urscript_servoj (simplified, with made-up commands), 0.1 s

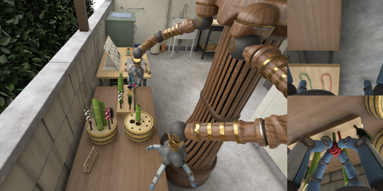R joints 59 63 -104 118 57 -88 41, 563 -200 250, 7 3 -100, 93 36 7, 24, tips 0 -22 179, 22 0 179, 0 22 179, -22 0 179. L joints 88 92 -127 119 71 -57 80, 429 518 227, 0 -1 -100, -73 -69 0, 195, tips 0 136 159, 138 0 162, 0 -138 162, -138 0 162. Torso joints 501. Base. Camera 633 910 1004, -11 -78 -62, -99 10 5
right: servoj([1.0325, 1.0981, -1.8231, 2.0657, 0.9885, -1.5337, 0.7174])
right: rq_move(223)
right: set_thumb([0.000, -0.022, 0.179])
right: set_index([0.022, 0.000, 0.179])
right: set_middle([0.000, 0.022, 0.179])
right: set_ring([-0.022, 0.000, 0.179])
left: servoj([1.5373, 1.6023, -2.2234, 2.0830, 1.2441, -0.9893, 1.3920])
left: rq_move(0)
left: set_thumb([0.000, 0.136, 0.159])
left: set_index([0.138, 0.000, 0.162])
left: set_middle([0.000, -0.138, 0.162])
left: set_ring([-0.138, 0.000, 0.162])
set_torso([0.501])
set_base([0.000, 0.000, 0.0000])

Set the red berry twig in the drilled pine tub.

right: servoj([0.9481, 1.0745, -1.8207, 2.0934, 0.9672, -1.5669, 0.8214])
right: rq_move(243)
right: set_thumb([0.000, -0.017, 0.176])
right: set_index([0.014, 0.000, 0.175])
right: set_middle([0.000, 0.014, 0.175])
right: set_ring([-0.015, 0.000, 0.175])
left: servoj([1.5387, 1.6049, -2.2216, 2.0854, 1.2463, -0.9897, 1.3914])
left: set_index([0.138, 0.001, 0.162])
left: set_ring([-0.137, 0.000, 0.161])
set_torso([0.499])
set_base([0.000, 0.000, 0.0001])
